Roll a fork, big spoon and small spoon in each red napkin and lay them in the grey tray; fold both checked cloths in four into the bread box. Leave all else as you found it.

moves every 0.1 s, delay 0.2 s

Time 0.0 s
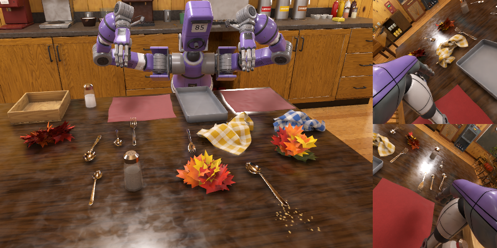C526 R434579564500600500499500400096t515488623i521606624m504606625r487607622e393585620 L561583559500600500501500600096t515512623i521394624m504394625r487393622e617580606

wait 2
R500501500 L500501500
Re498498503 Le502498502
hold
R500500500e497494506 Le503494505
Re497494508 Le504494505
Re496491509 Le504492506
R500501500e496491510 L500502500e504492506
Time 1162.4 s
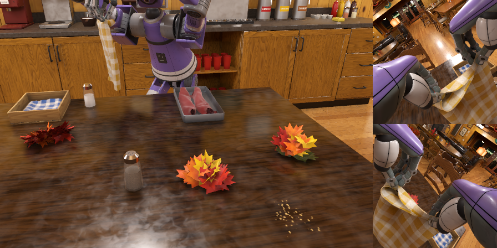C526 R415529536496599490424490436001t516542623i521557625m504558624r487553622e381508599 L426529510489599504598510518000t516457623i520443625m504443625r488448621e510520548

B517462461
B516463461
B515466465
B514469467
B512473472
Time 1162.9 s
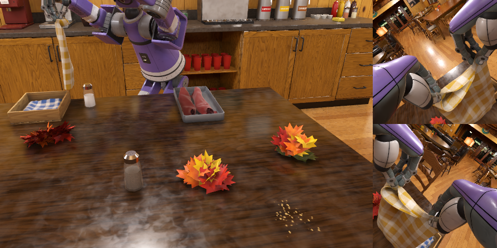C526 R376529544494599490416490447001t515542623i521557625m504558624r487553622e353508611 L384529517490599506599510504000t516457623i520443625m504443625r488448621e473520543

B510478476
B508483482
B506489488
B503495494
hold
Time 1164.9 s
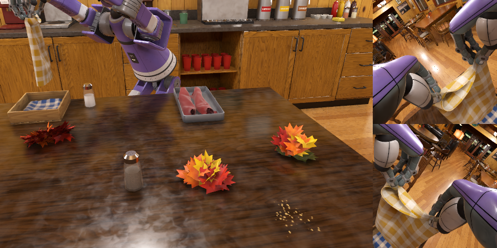C526 R352529553493599491411490456000t515542623i521557625m504558624r487553622e332508623 L357529525490599507599510494000t517457623i520442625m504443625r488448621e444520543

hold
hold
hold
hold
hold
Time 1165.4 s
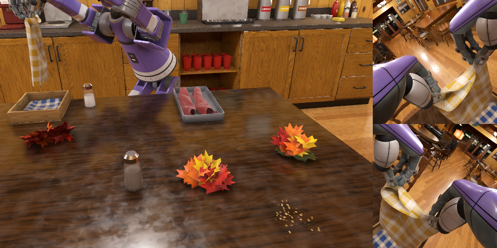C526 R352529553493599491411490456000t515542623i521557625m504558624r487553622e332508623 L357529525490599507599510494000t517457623i520442625m504443625r488448621e444520543

hold
hold
hold
hold
hold
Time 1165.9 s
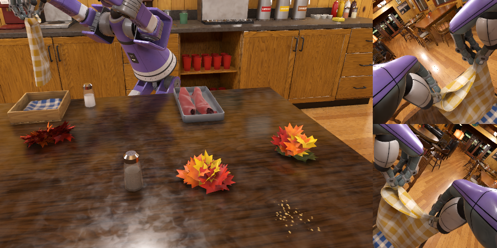C526 R352529553493599491411490456000t515542623i521557625m504558624r487553622e332508623 L357529525490599507599510494000t517457623i520442625m504443625r488448621e444520543

hold
hold
hold
hold
hold
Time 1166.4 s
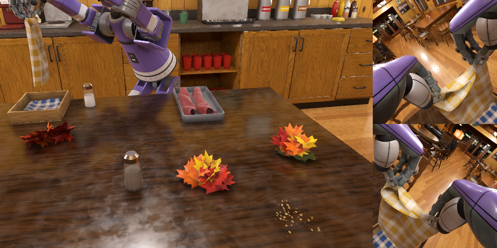C526 R352529553493599491411490456000t515542623i521557625m504558624r487553622e332508623 L357529525490599507599510494000t517457623i520443625m504443625r488448621e444520543

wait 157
R501502501 L501502501
R501505501 L502504501
R502508502 L503508502
R504512503 L503512504
R505515505 L504516505
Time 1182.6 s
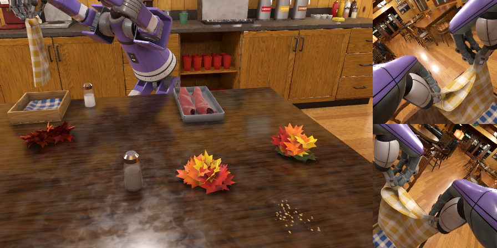C526 R352530553493599491411490456000t515542623i521557625m504558624r487553622e332509623 L357530525490599507599510494000t517457623i520443625m504443625r488448621e445520542

R505517505 L506518505
R506518505 L506518505
R506519505e498500502 L506518506
R506518505e499495506 L505518506500501500500
R505517505500501500500e499497504 L506518505
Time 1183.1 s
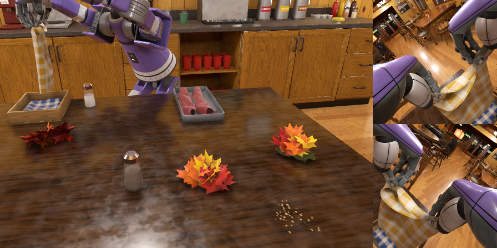C526 R355538555493599491411490456000t515542623i521557625m504558624r487553622e329512623 L360538527490599507599510494000t517457623i520442625m504443625r488448621e451525539

R505516504 L506516504
R505514503 L505515502
R505514502 L505514502
R505513501 L505512501e509504499
R504512501 L504512501e509501500
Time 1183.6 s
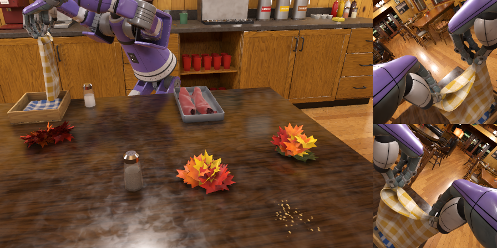C526 R358547557493599491411489456000t515542623i521557625m504558624r487553622e329512624 L363547530490599506599510494000t517457623i520442625m504443625r488448621e457530538

R503511500 L503512500e506504499
R499511499 L499511500
R496511499 L496511499
R493511499 L493511499
R491511499 L491511498
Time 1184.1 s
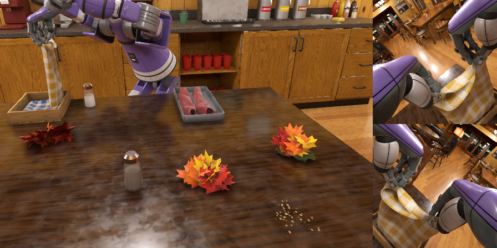C526 R359553558493599491411490456000t515542623i521557625m504558624r487553622e328515622 L364553530490599507599510494000t517457623i520442625m504443625r488448621e461533537

R490510498 L490511498
R489510498 L489511498
R488511498 L488511498
R486512498 L487512497
R486512498 L486512498
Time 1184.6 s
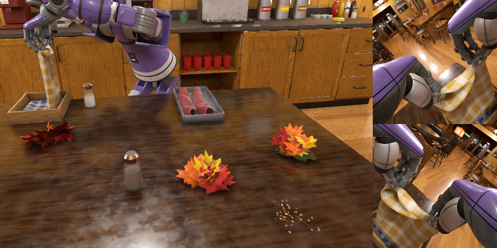C526 R355559557493599491411490456000t515542623i521557625m504558624r487553622e325518623 L360559529490599507599510493000t517457623i520442625m504443625r488448621e457535536

R486512497 L486512498
R486513497 L485513498
R485513497 L486513497
R487512498 L487511497499500500500
R488510498e495505504 L489510497
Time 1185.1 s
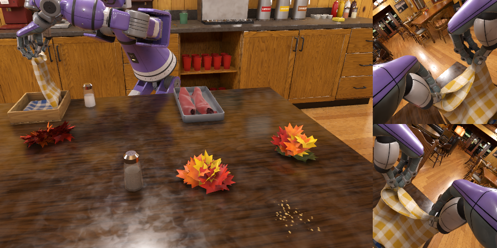C526 R347565556493599491411490456000t515542623i521557625m504558624r487553622e320523625 L352565528490599507599510494000t517457623i520442625m504443625r488448621e451538536

R492507499e496501505 L492507499
R495504499 L495504499
L497502500
hold
R500500500
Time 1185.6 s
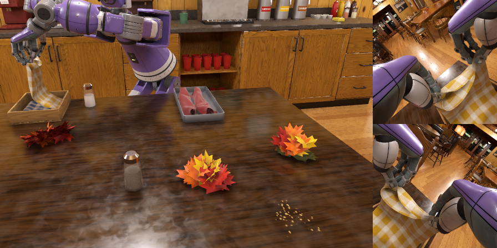C526 R342570555493599491411490456000t515542623i521557625m504558624r487553622e318525627 L347570527490599506599510493000t517457623i520442625m504443625r488448621e446540536

hold
hold
hold
hold
L501500500
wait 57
R498502500 L499501499
R497504499 L497503499e497497500
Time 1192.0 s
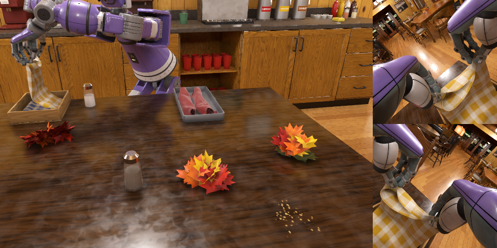C526 R342570555493599491411490456000t515542623i521557625m504558624r487553622e318525627 L347570527490599506599510493000t517457623i520442625m504443625r488448621e446540536

R494507499 L494507499
R491509499 L491509499
R488512498 L489512498
R487514498 L487514497
R487514498 L487515497
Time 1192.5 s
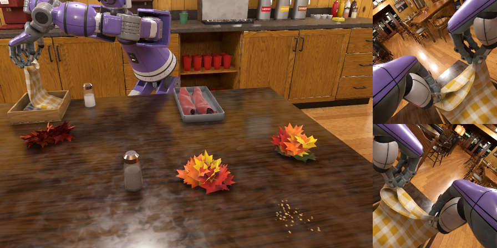C526 R339573554493599491411490456000t515542623i521556625m504558624r487553622e317527628 L344573527490599506599510493000t517457623i520442625m504443625r488448621e444540537

R487514498 L487515498
R487514497 L487513498
R488513497 L487513498
R488513498500500499500 L488512497
R488512498 L489513498500500499500
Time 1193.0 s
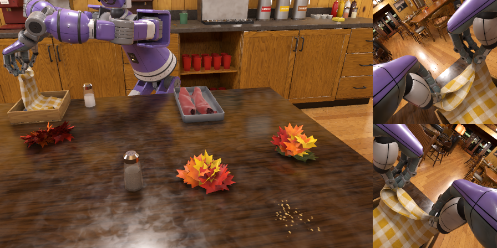C526 R332581553493599491411490456000t515542623i521556625m504558624r487553622e314532630 L337581525491599506599510493000t517457623i520442625m504443625r488448621e437545538

R489511498e496504505 L489512498
R490512498500500499500e497503504 L490511498500500499500
R493512499 L493511499
R495512500500500499500 L495512499500500499500
R499512500500500499500 L499513500
